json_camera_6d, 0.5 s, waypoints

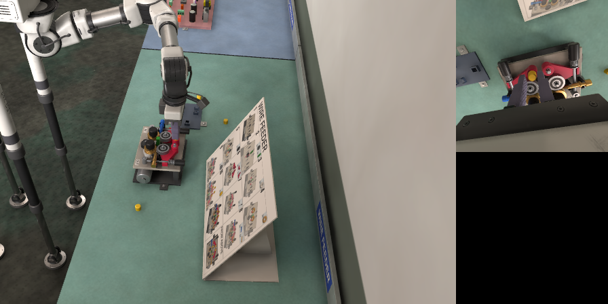R -156 -59 1357, -6 72 69, -4 69 -72, 21. Base. Camera 1016, 7 -72 -69
{"arm": {"position": [-0.156, -0.059, 1.357], "rotation": [0.997, 0.071, 0.010, -0.042, 0.690, -0.722], "gripper": 0.021}, "base": [0.000, 0.000, 0.000]}

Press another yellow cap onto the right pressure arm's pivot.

{"arm": {"position": [-0.142, -0.122, 1.394], "rotation": [0.997, 0.069, 0.019, -0.034, 0.689, -0.724], "gripper": 0.031}, "base": [0.001, 0.000, 0.000]}
